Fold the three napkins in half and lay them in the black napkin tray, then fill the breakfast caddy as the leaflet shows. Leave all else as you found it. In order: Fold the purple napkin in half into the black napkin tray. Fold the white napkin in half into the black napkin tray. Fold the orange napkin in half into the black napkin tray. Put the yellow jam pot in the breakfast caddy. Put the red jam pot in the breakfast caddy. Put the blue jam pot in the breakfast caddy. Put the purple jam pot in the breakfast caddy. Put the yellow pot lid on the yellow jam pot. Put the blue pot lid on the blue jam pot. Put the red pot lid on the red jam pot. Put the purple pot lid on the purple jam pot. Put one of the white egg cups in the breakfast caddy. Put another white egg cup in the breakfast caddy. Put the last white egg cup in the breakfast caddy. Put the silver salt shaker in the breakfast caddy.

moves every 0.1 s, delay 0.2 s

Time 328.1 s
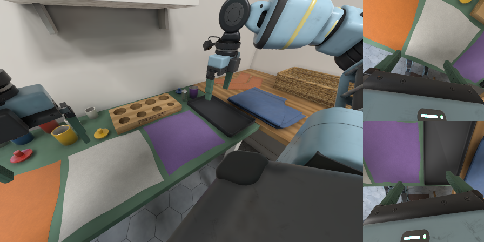C541 R532552352499600500570500571110e602509322 L434552285500600500570500571110e403510216 E455540

hold
E509499
E533497
E566493
E598490
E620487
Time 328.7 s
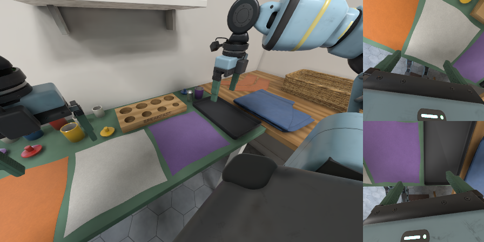C541 R541552349499600500576500565110e609510314 L438552290500600500576500566110e403510223 E459540

E629487
E621487
E599490
E565493
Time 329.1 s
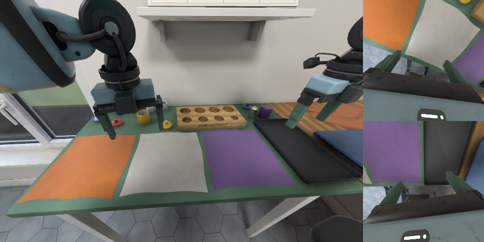C538 R595553312499600500598500520110e637511248 L476553311500600500598500520110e412511270 E488537

hold
hold
hold
hold
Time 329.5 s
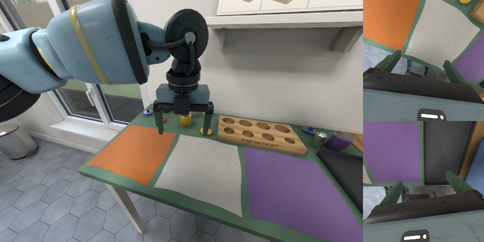C536 R615554281500600501600500491110e637511208 L500554314500600500600500492110e427512293 E505535

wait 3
E491489
E471463
E445429
E422398
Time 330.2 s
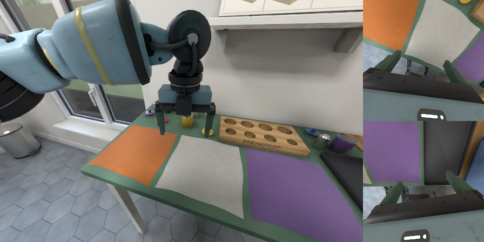C535 R615554281500600501600500491110e637512208 L500554314500600500600500492110e427512293 E505534

E409381
E410383
E424401
E449434
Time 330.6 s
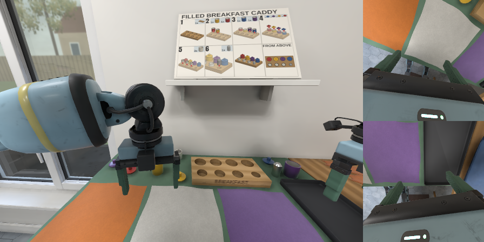C514 R595563310499600500598500520110e637520246 L476563309500600500598500520110e412521269 E488513

hold
hold
hold
hold
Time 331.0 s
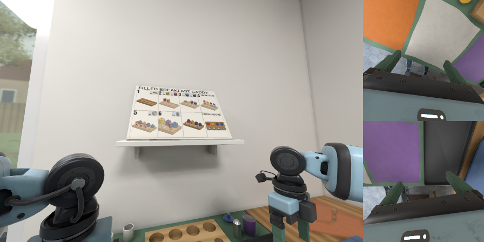C494 R570571334499600500590500544110e627529283 L455571302500600500590500545110e404529246 E473493

hold
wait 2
E501510
E504535
E507568
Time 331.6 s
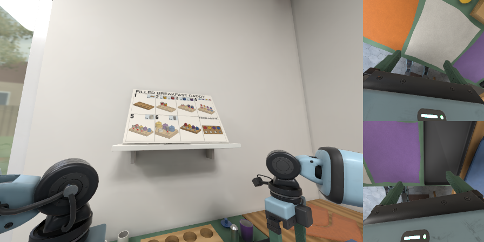C493 R569571335499600500589500545110e626529284 L454572301500600500589500546110e404529245 E472492

E511601
E513624
E514635
E514632
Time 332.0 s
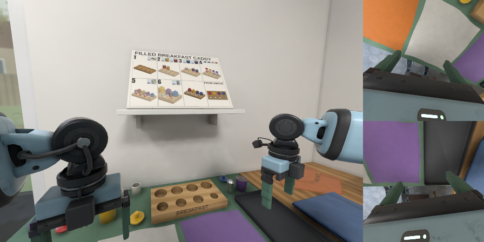C511 R572564331499600500590500543110e628522279 L457564301500600500590500543110e404522246 E474510

E512613
E509583
hold
hold
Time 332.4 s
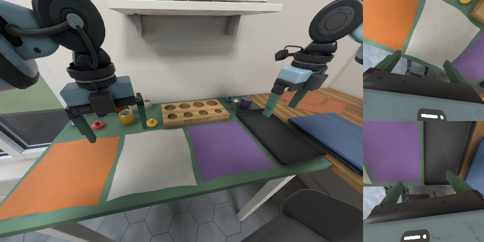C542 R577551330499600500592500538110e630509275 L461552306500600500592500539110e406509254 E477541

hold
hold
hold
hold
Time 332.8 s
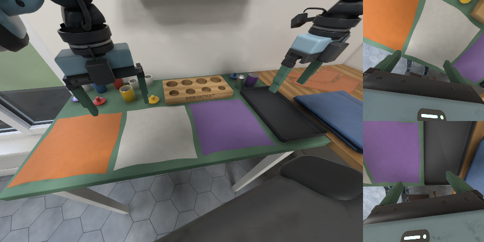C549 R578549331499600500593500537110e631507276 L461549308500600500593500538110e406507256 E478548

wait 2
R500501500 L500501500
Re501497500 Le500498500
Re501495500 Le499496500
Re501493500 Le499494500
Re502493500 Le499494500
R500501500e502491500 L500501500e499492499
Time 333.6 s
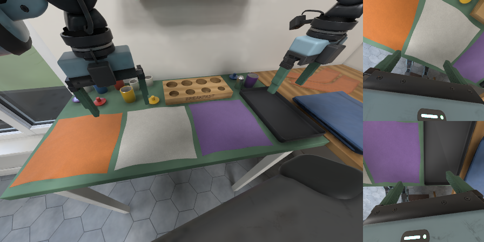C549 R578551331499600501593500537110e631507276 L461551308499600500593500538110e406508256 E478548

Re502490500 Le499491500
Re502488501 Le499490500
Re502487501 Le499490500
Re502487501 Le499490500
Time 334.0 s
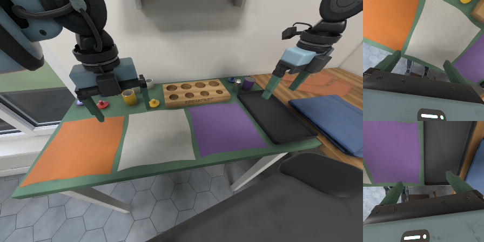C549 R577557333499600500593500537110e631510278 L461558310500600500593500538110e405511258 E478548

Re501486500 Le500489499
Re501486500 Le500490499
Re501486501 Le500490500
Re501484501 Le500488499
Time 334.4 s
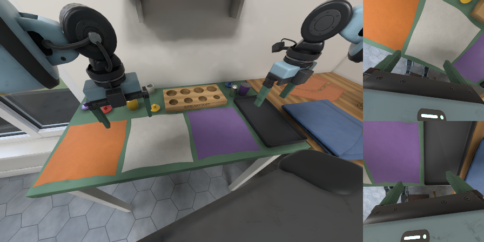C549 R576567335499600500593500537110e631513280 L460567312500600500593500538110e403515260 E478548

Re500482501 Le501488499
Re500482501 Le501488499
R501500499e499484501 L500500500e501489499
Re499486501 Le501491499
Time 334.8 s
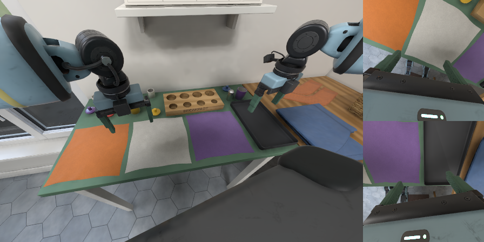C549 R575576338499600500593501537110e630515283 L459577315500600500593500538110e403520262 E478548

R500499500e499489501 L500500499e501493499
Re499490501 Le501493499
R500499500 L500499500
hold
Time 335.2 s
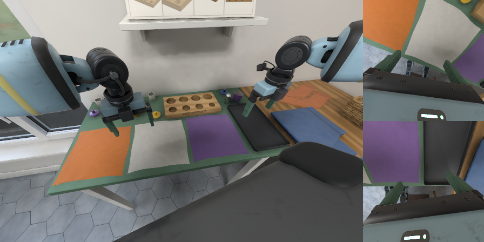C549 R574584340499600500593501537110e628516286 L457584317500600500593500538110e402523264 E478548

hold
hold
hold
hold
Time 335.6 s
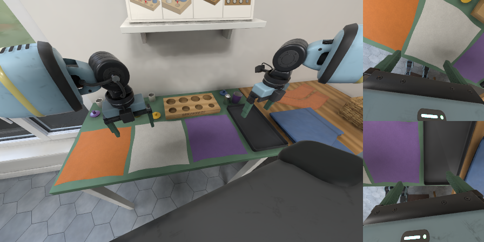C549 R574585341499600500593500537110e628516287 L457586318500600500593500538110e402524265 E478548

B500499499
B502496492
B505492480
B508486467
B511481456
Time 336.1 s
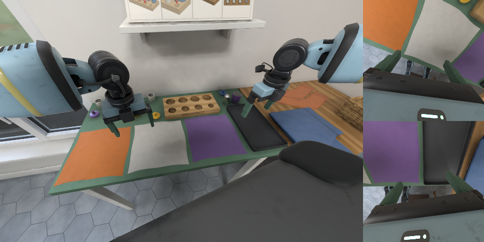C549 R574585341499600500593500537110e629516287 L457585318500600500593500538110e402524265 E478548

B513476446
B514473438
B515470432
B516468427
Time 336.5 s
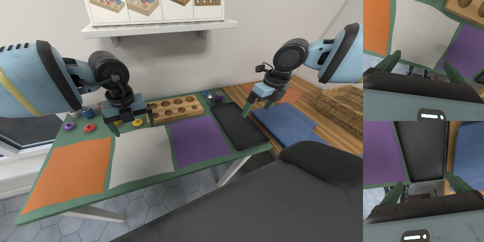C549 R574585341499600500593500537110e629516287 L457585318500600500593500538110e402524265 E478548

B517467425
B517467425
B516468428
B515470432
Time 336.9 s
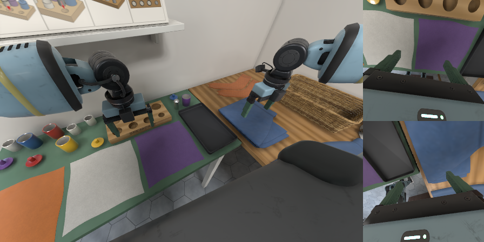C549 R574585341499600500593501537110e628517287 L457585318500600500593500538110e402524265 E478548

B514473438
B512477446
B510481456
B508486467
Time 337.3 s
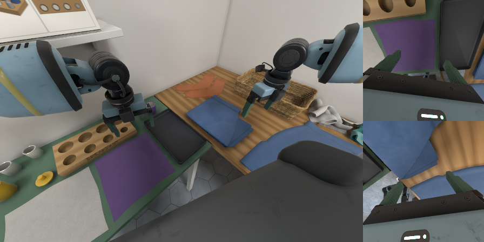C549 R574585341499600500593501537110e628517287 L457585318500600500593500538110e402524264 E478548

B505491479
B502496491
hold
hold
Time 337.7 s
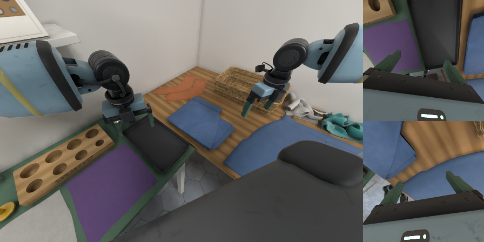C549 R574585341499600500593501537110e628517287 L457585318499600500593501538110e402524264 E478548

B500500499 E507501
E529504
E561508
E590511
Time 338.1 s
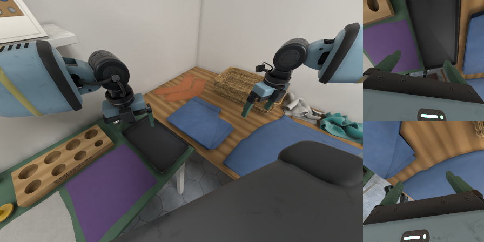C549 R575585340499600500593500537110e629516286 L458585318500600500593500537110e403524265 E478548

E605512
E599511
E575509
hold
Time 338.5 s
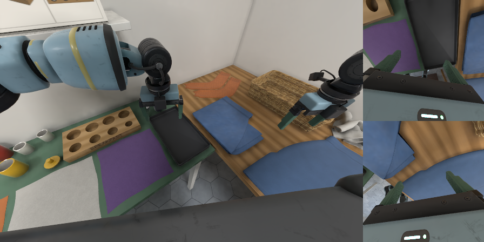C551 R606584311500600501600500505110e640516242 L488585327500600500600500505110e419523295 E497550

hold
hold
hold
hold
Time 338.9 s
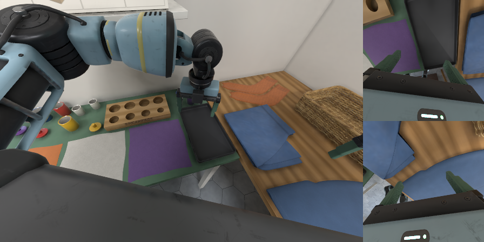C553 R623584282500600501598500480110e638515207 L513584327500600500598500480110e437522314 E512552

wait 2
L487504502500497500493
L474508505500493500485
L469510506500492500500
L471510506500492500492
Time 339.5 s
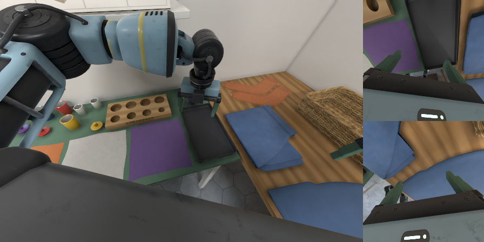C553 R623584281500600501598501479110e637515206 L511585327500600500598500481103e436522314 E512552

L472511506500492500500
L474511505499492500493
L474512505499492500500
L475513505500492500494e479502496
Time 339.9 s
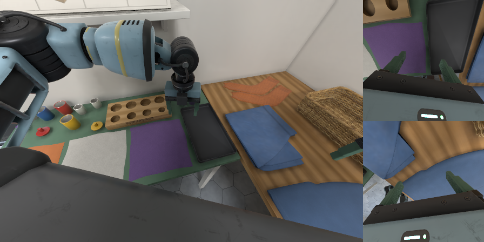C553 R623583281500600501598501479110e638515206 L498589330500600501600500493087e424525314 E512552

L476513505500493501500
L477513505500494501494
L478515504500495500500
L478514505500495500494
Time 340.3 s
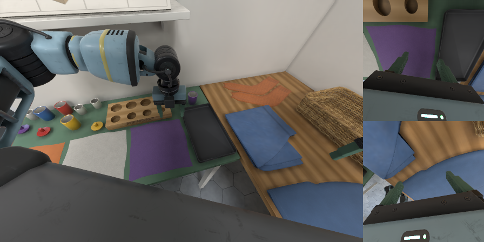C553 R623584281500600501598501479110e638515206 L487595333500600500600500505074e414527312 E512552

L479515505500495500500
L480516505500495500494
L480516504500495500500
L481516504500495500494
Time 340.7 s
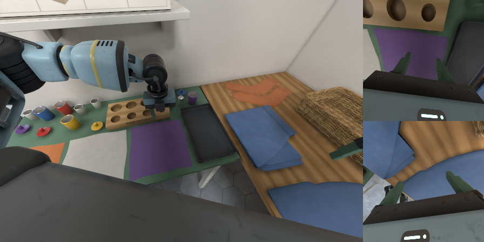C553 R623584281500600501598501479110e638515206 L477602335500600500599500513062e406531311 E512552

L482517504500495500500
L484516504500496500500
L490510503
L497504501500499500500
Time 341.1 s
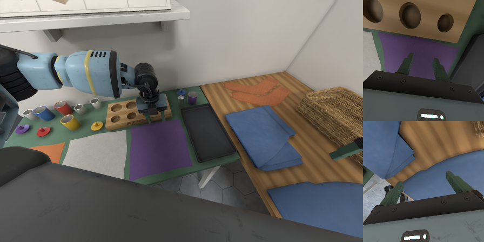C553 R623584281500600501598501479110e638515206 L469609336500600500598500521050e400535309 E512552

hold
hold
hold
hold
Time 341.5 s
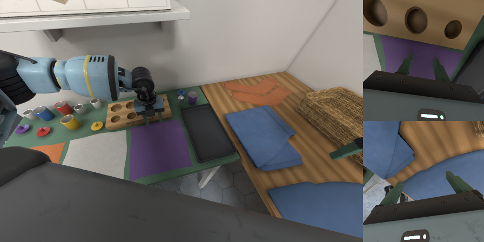C553 R623584281500600501598501479110e638515206 L467612337500600500597500523050e399536308 E512552

R501501499500501501500
R501501499501501501500
R501501498502502501500
R501502497502503502500
R502504497501503503500
R502504497502503503500
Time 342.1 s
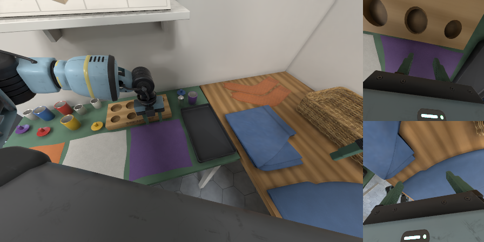C553 R623584281498600502597502477110e638517205 L467612337500600500597500523050e399536308 E512552

R500505497503504504500e502514490
R498506498503504505500e502515491 Le501497501
R497506499503504505500
R495508500503503506500
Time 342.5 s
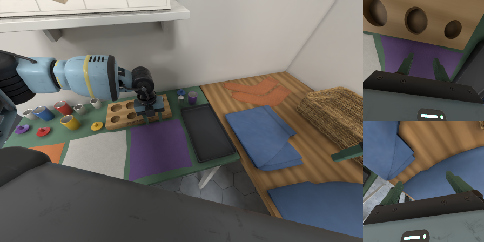C553 R624586279493600506596508472110e640523200 L467612337500600500597500523050e399536308 E512552

R492509502503503507500
R489510505503503507500e503528497
R485510507504502508500e503531500
R481510510504501509500e501532502 Le501499499
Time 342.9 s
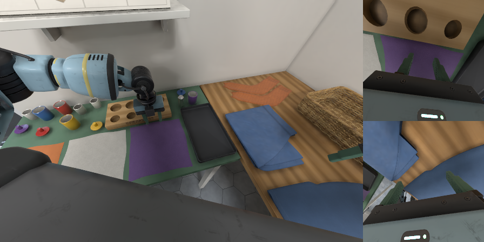C553 R621589279484598511593518468110e641532197 L467611337500600500597500523050e399534308 E512552

R477509513504500509500e500532506
R472506516505498509500e498534513
R468503519505497508500e497532517 Le500501500
R463504521504496508500e496532523
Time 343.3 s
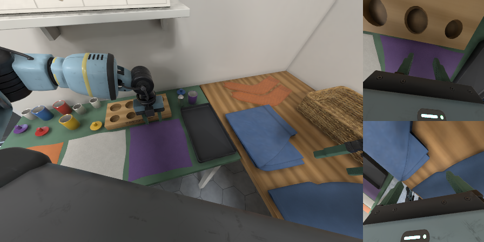C553 R613593283472594517589532468110e641546198 L466611336500600499597500523050e399533308 E512552

R459501523504495509500e494530528
R453499523502496510500e492527532
R446498522500496511500e490524538
R442493521499494511500e488520542
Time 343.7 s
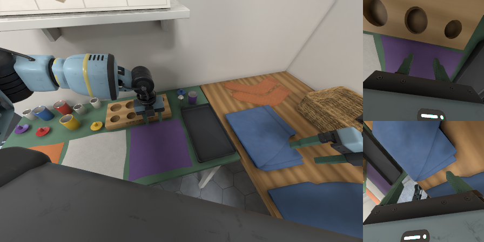C553 R597594293459589521586545476110e639561208 L467611337500600500597500523050e399534308 E512552

R440490518498493509500e486515545
R439487515498492507500e484509547
R438485512498491505500e482503548
R438483508498490503500e479497549
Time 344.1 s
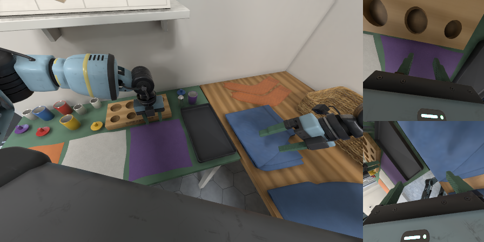C553 R572592302444582515580558482110e634570227 L467611337500600500597500523050e399534308 E512552

R440483504498489501500e478491548
R443484499498489498500e476486547
R447485496499490496500e475482544
R450486493500490494500e474477541
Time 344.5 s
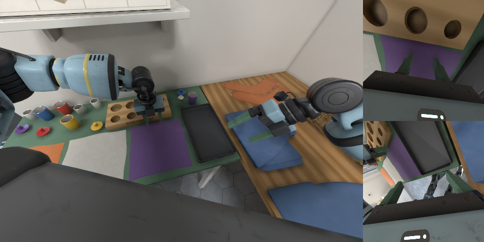C553 R545585305440580503579560492110e625569249 L467611337500600500597500523050e399534308 E512552

R455489490500490492500e473474538
R460491488500491491500e472471534
R465495487500492490500e472470529
R470497487501493489500e472469525
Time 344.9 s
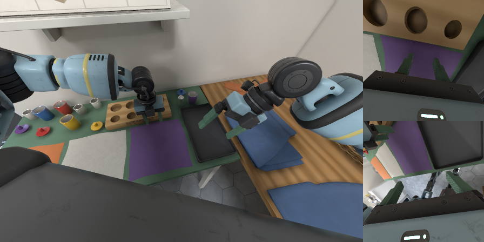C553 R523579302448585493585552505110e613559267 L467611337500600500597500523050e399534308 E512552

R475499487502494488500e472469521
R479500488503495488500e472469518 L500500500
R484502490503496488500e474470514
R488503491503497488500e476472511
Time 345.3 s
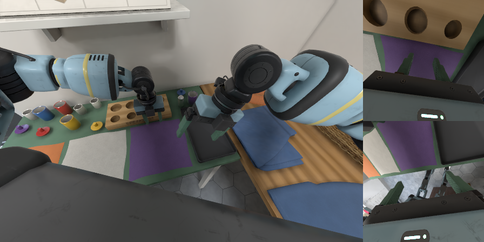C553 R509578296465593489592537515110e600546279 L467611337500600500597500523050e399534308 E512552

R491503492504498489500e477474508
R493504494504498490500e479477506
R495504496503498491500e481478504
R497504496503499492500e484484503
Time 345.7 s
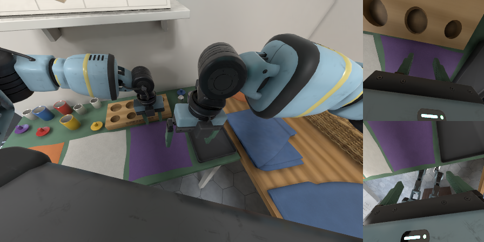C553 R503579292483598493596518520110e589533284 L467611337500600500597500523050e399534308 E512552

R498502497503500494500e487484501
R499502498502500495500
R500501499502500496500
R500502499501500497500
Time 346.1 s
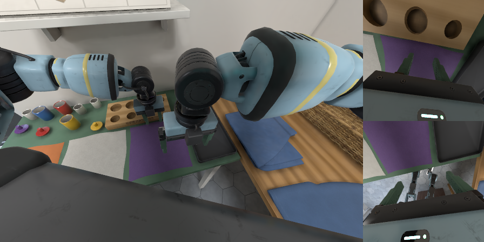C553 R502581290495600498597505523110e581525285 L467611337500600500597500523050e399534308 E512552

hold
hold
R493510499500500500490e492500502
R486520498500500500480e485507505
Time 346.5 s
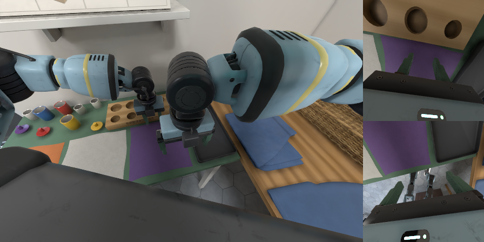C553 R501581290500600500597500523110e579523286 L467612337500600500597500523050e399534308 E512552

R482523497e481510506
R482522497500500500490e482510505
R483522497e482512505
R483522497501499500490
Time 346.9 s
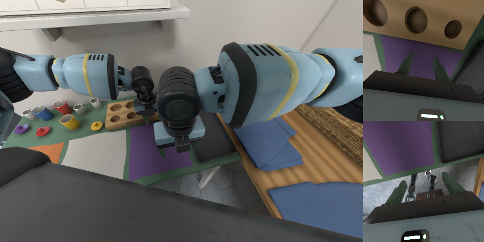C553 R496588289500600499597500523090e573525287 L467611337500600500597500523050e399534308 E512552

R483523497
R482521497500500500490
R483523497
R483522497500500501490
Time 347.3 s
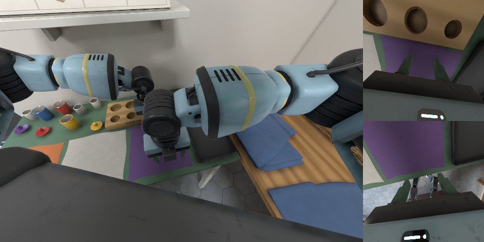C553 R489598288500600500597500523070e565531289 L467611337500600500597500523050e399534308 E512552

R483522497
R484521498
R490513498
hold
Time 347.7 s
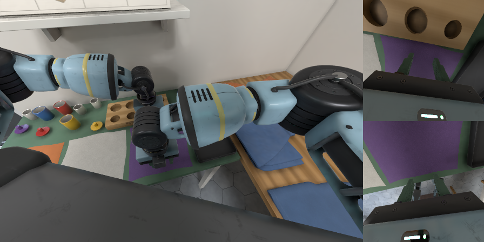C553 R481608287500600500597500523050e557537290 L467611337500600500597500523050e399534308 E512552

hold
hold
R501511501 L500512500
R501522501e497509500 L500522501
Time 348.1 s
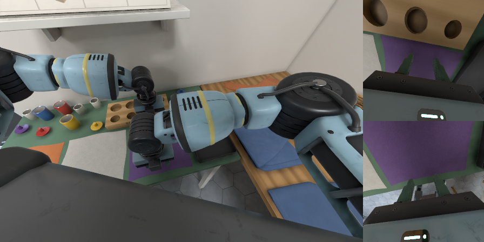C553 R478611286500600500597500523050e554540290 L467611337500600500597500523050e399534308 E512552

R501523501 L500523501
R500516501 L500516501
R500510500 L500510500
R500506499 L500506500
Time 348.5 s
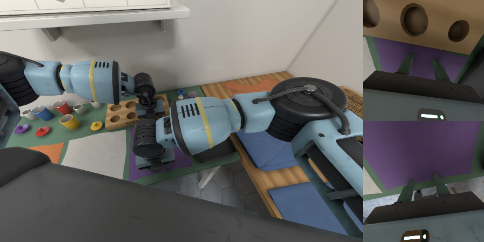C553 R479618286500600500597500523050e553543290 L467618337500600499597500523050e400538308 E512552

R500504500 L500504500
R500503500 L500503500
R500503500 L500503500
hold
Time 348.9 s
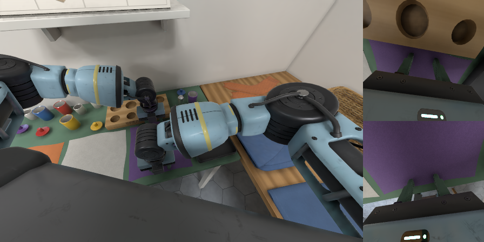C553 R479621286500600500597500523050e553545290 L467621337500600500597500523050e401539309 E512552

R500503500500500500500
hold
hold
R500503500500500500493 L500503500500500500493
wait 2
